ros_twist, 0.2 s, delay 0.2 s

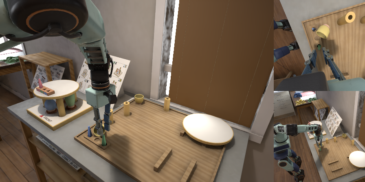R 430 -111 99, -1 0 -100, 100 1 -1, 27. Base. Camera 52 -542 539, 73 52 -44, 59 -81 2

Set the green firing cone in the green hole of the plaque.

twist: {linear: {x: -0.002, y: 0.001, z: -0.064}, angular: {x: 0.04, y: -0.03, z: 0.00}}
gripper: {position: 0.027}
cmd_vel: {linear: {x: 0.000, y: 0.000}, angular: {z: 0.00}}
